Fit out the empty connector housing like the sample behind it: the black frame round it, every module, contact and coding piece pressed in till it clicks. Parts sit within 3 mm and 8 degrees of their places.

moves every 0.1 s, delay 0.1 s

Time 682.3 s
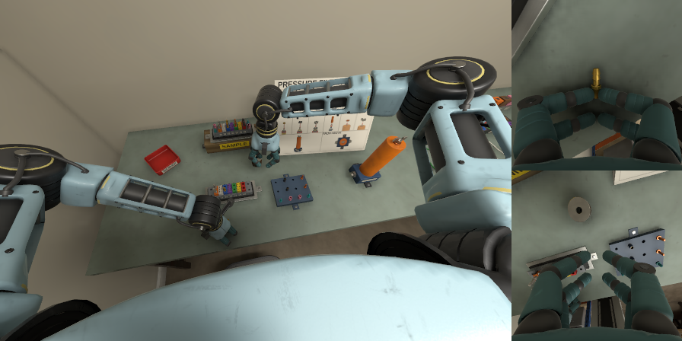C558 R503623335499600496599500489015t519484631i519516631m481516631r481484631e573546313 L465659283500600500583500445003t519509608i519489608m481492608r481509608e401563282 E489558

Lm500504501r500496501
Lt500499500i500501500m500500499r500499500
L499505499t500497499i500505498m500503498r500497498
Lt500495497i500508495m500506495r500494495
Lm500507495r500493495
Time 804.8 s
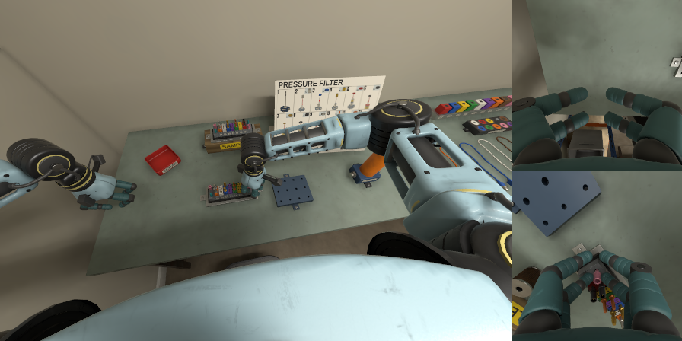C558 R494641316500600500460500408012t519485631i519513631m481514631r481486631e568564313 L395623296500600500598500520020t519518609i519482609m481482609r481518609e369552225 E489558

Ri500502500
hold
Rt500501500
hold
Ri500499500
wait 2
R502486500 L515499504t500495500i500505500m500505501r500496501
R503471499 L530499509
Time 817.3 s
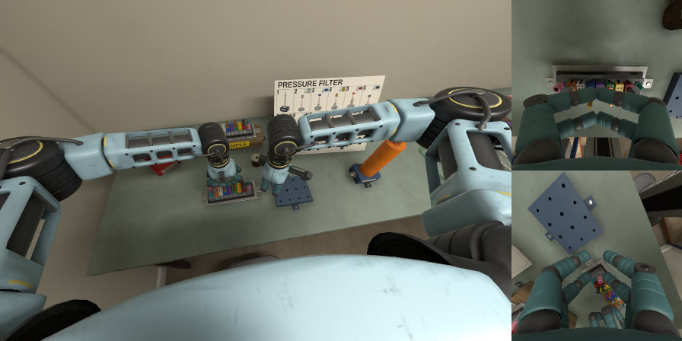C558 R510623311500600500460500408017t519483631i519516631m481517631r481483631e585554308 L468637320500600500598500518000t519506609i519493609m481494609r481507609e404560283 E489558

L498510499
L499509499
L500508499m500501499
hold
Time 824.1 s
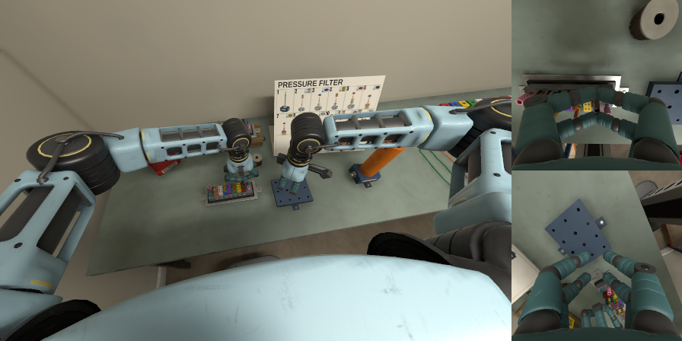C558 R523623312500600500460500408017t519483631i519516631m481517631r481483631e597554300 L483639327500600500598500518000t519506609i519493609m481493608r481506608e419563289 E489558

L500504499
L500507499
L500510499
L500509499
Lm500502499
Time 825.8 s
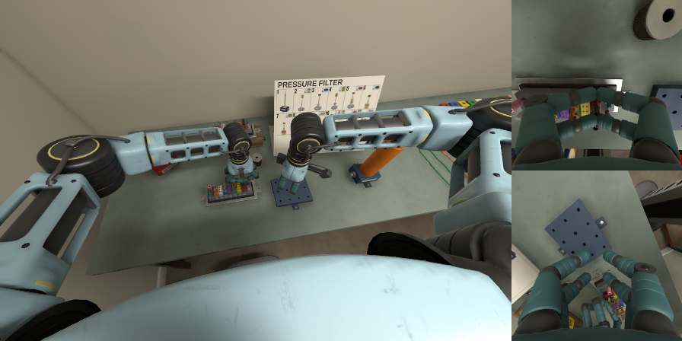C558 R522623313500600500460500408017t519483631i519516631m481517631r481483631e597554301 L483643328500600499598500518000t519506609i519493609m481494605r481506605e420566290 E489558

hold
hold
Lm500499504r500501504
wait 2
L499504498
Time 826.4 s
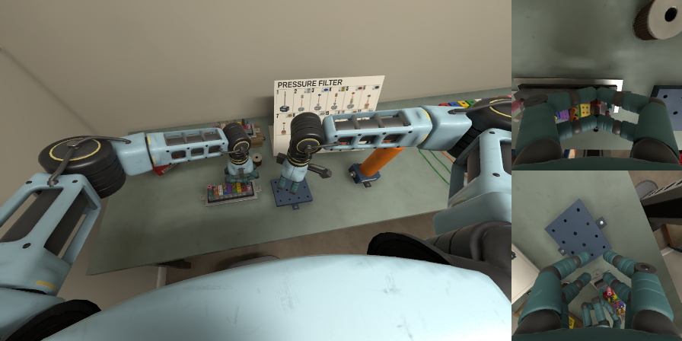C558 R522623313500600500460500408017t519483631i519516631m481517631r481483631e597554301 L483644328500600499598500518000t519506609i519493609m481494603r481507603e420566290 E489558

L500499498
L500495498
L500490498
L500485498
L500480496
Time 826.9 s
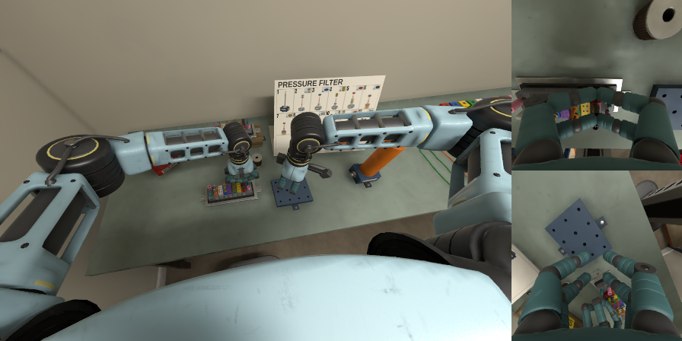C558 R522623312500600500460500408017t519483631i519516631m481517631r481483631e597554300 L483642327500600499598500518000t519506609i519493609m481493607r481507607e420564289 E489558

L501484490m500501500r500499500
L502492484m500502500r500498500
L502502485
L501508490
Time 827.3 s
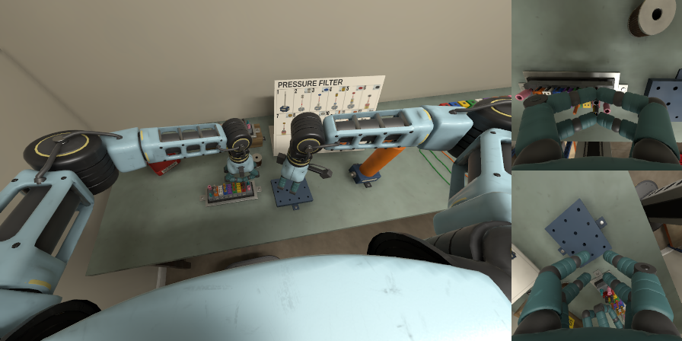C558 R522623312500600500460500408017t519483631i519516631m481517631r481483631e597554300 L483637325500600500598500518000t519506609i519493609m481493608r481507608e418563289 E489558

L500510495
L499509498m500502499
L499508498r500498499
L499507498
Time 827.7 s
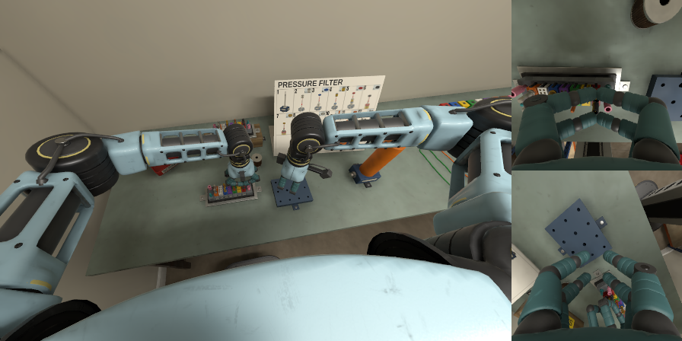C558 R522623312500600500460500408017t519483631i519516631m481517631r481483631e597554300 L484640323500600500598500518000t519506609i519493609m481493608r481507608e418564289 E489558

L499506498
hold
hold
hold
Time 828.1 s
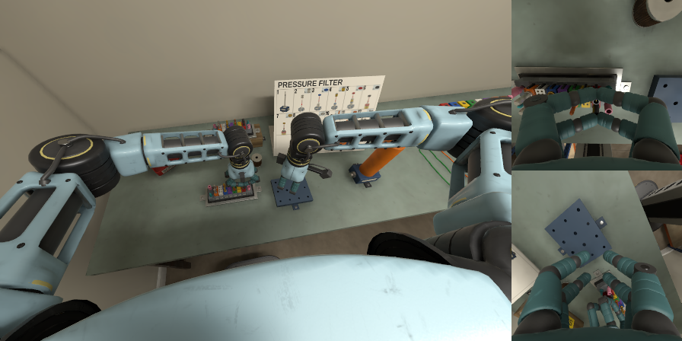C558 R522623313500600500460500408017t519483631i519516631m481517631r481483631e597554301 L484641323500600500598500518000t519506609i519493609m481494606r481507608e418565289 E489558

L499506499
L499508499r500498500
L498510499
L498512500m500500502
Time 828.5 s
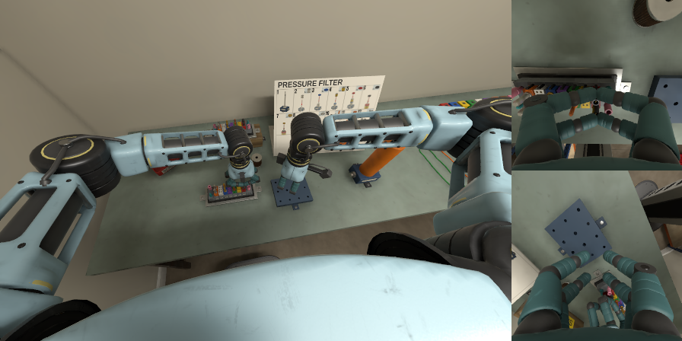C558 R522623313500600500460500408017t519483631i519516631m481517631r481483631e597554301 L484642323500600500598500518000t519506609i519493609m481495605r481507607e419565289 E489558

L497513500
L498512500
L497511499r500499501
hold
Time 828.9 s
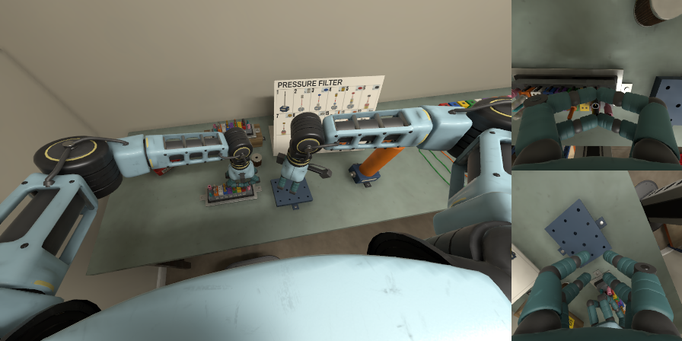C558 R522623313500600500460500408017t519483631i519516631m481517631r481483631e597554301 L484643323500600500598500518000t519506609i519493609m481495604r481507606e419566290 E489558

hold
Lm500499504
hold
Lm500499505r500499503
R505500501 L498506499
R515500503 L498501499
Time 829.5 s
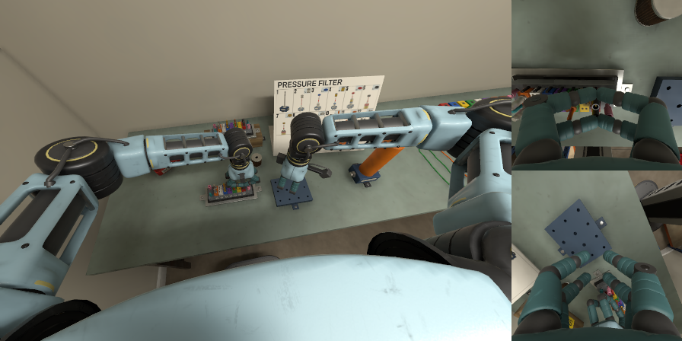C558 R522623313500600500460500408017t519483631i519516631m481517631r481483631e597554301 L484644323500600499598500518000t519506609i519493609m481495603r481507604e419566290 E489558

R529500506e523495479 L498497499
R543499508e531495468 L499492499
R549499508e534495462 L500491499501504500500
R548499507e529497463 L502491499501510500500m500499502
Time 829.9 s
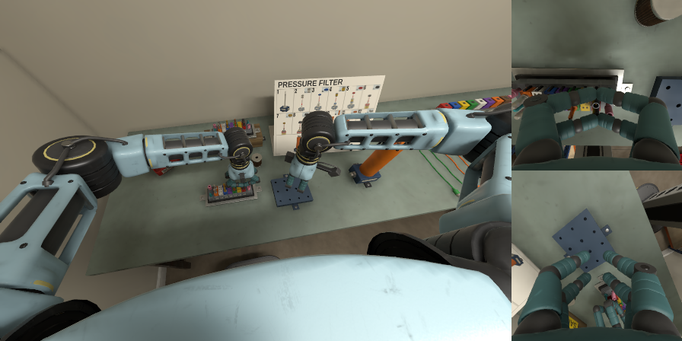C558 R530623314500600500460500408017t519483631i519516631m481517631r481483631e603553295 L484643323500600499598500518000t519506609i519493609m481495606r481508607e419565289 E489558

R541499505 L504493499500520500500
R531499504 L508496498500530500500
R521499502 L510498498500538500500m500501499r500498499
R511500501 L512499498500542500500
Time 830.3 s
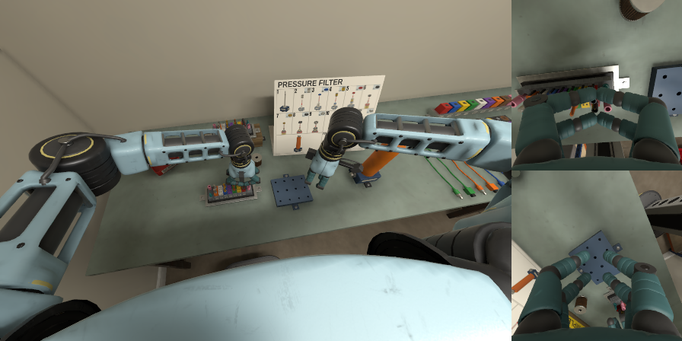C558 R544622317500600500460500408017t519483631i519516631m481517631r481483631e612552283 L485640323500600500600500500000t519506609i519493609m481493608r481508608e419564290 E489558

L512499497500543500500
L510500496500543499500m500501500
L507500495500543499500
L506500494500544499500
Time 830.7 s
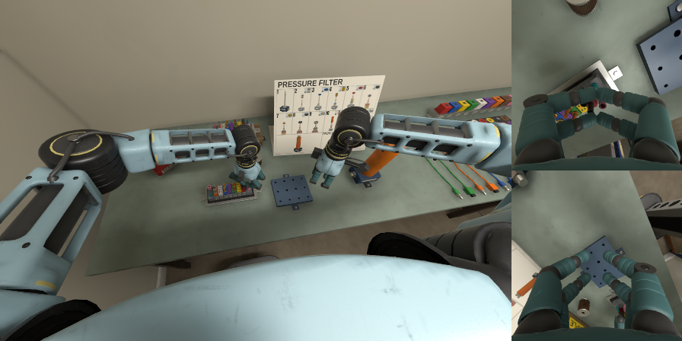C558 R547623317500600500460500408017t519483631i519516631m481517631r481483631e613552281 L489640322500600500586500449000t519506609i519493609m481493608r481507608e423563290 E489558

L507500493500544500500r500498499
L509500493500544500500m500502499
L509500493500541500500
L508501493500537500500
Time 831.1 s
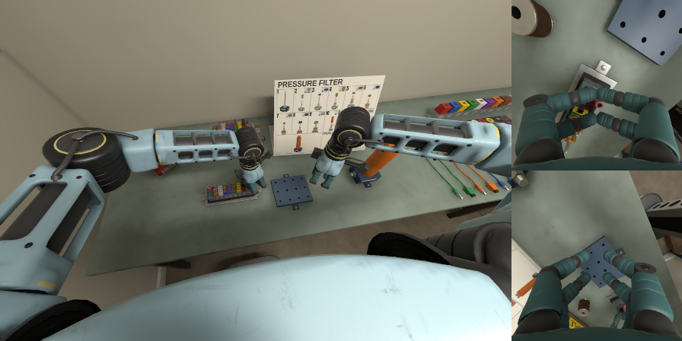C558 R547623317500600500460500408017t519483631i519516631m481517631r481483631e613552281 L492640321500600500557500418000t519506609i519493609m481493608r481507608e425563291 E489558

L505501494500530500500
L502502495500522500500
L501502496500514499500
L500502498500508499500
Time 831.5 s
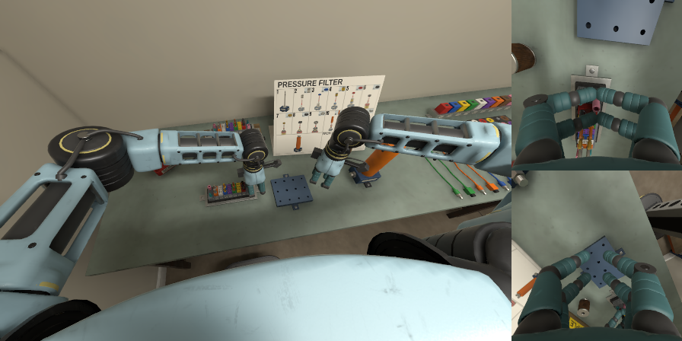C558 R547623317500600500460500408017t519483631i519516631m481517631r481483631e613552281 L494641319499600500522500402000t519506609i519493609m481494608r481507608e426562291 E489558

hold
L499500499500501500500
hold
hold
hold
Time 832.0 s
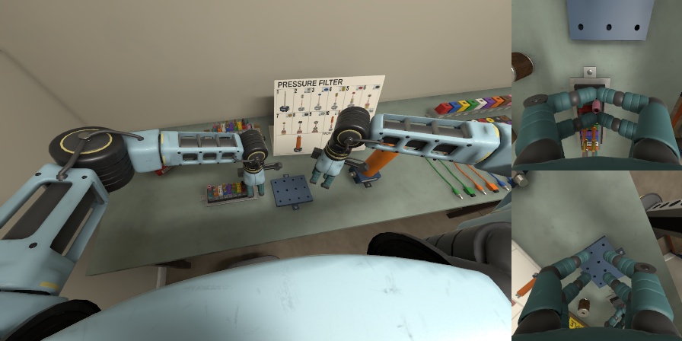C558 R547623317500600500460500408017t519483631i519516631m481517631r481483631e613552281 L494641319500600500518500402000t519506609i519493609m481494608r481507608e426563291 E489558

hold
R499499499
R498499499
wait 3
L499504499
L499507500
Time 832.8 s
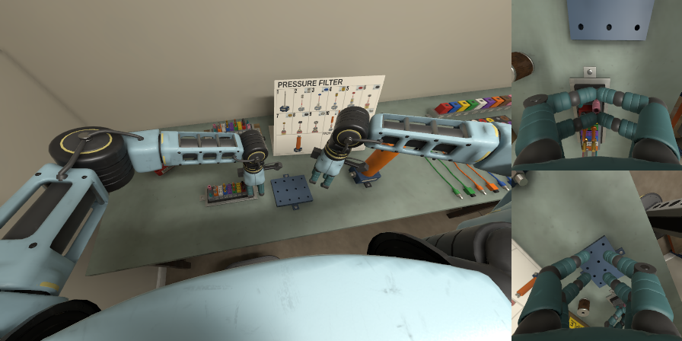C558 R547623317500600500460500408017t519483631i519516631m481517631r481483631e613552281 L494641319500600500518500402000t519506609i519493609m481494608r481507608e426563291 E489558

L499509500
L499507500
L499505499
hold
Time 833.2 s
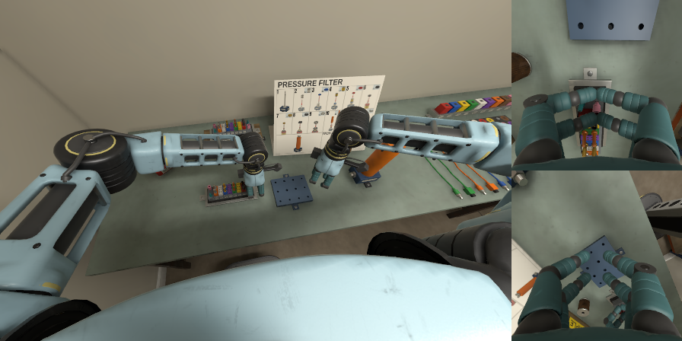C558 R547623317500600500460500408017t519483631i519516631m481517631r481483631e613552281 L494644319500600500518500402000t519506609i519493609m481494607r481506607e427564291 E489558

Lm500501500
L499502499
hold
hold
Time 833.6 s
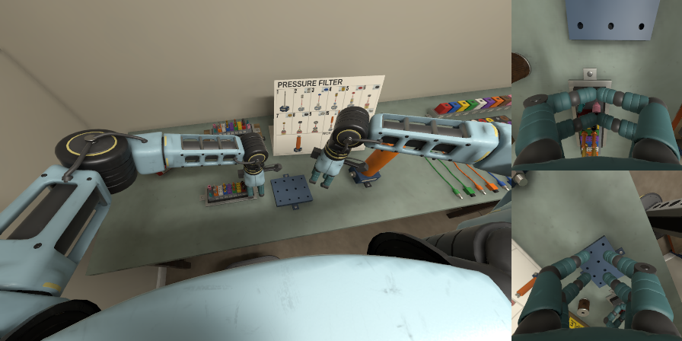C558 R547623318500600500460500408017t519483631i519516631m481517631r481483631e613552282 L494644319500600500518500402000t519506609i519493609m481494607r481506607e427564291 E489558

L499504499
L499507499
L498511499r500499500
L498513499m500500501r500500501
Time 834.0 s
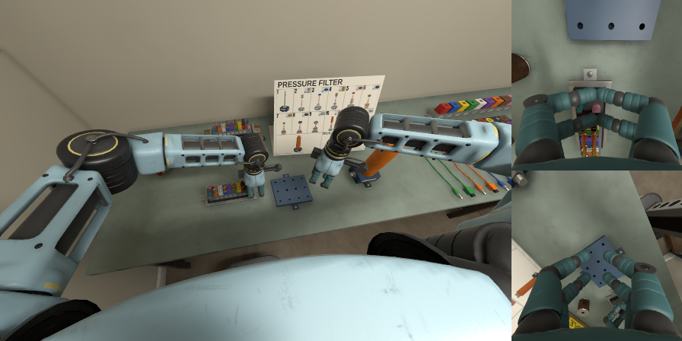C558 R547623318500600500460500408017t519483631i519516631m481517631r481483631e613552282 L494645319499600500518500402000t519506609i519493609m481494606r481506606e428564292 E489558

L498515499
L498516499
hold
L498510499m500499504r500501504
